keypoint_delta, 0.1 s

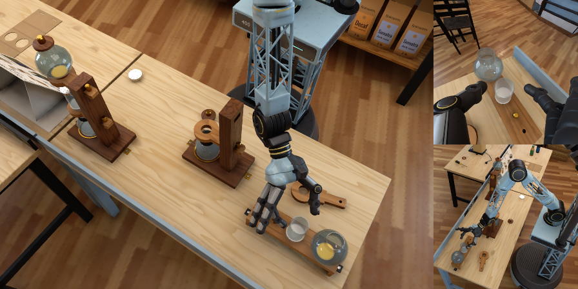R 210 937 336, 28 62 -74, -93 -3 -37, 77, tips 0 -51 176, 30 125 157, 0 49 178, -30 125 157. Camera 1116, -2 86 52, 100 2 0

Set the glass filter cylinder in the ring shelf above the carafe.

R502509496495500498503501501t500501500i500500500m500500500r500500500
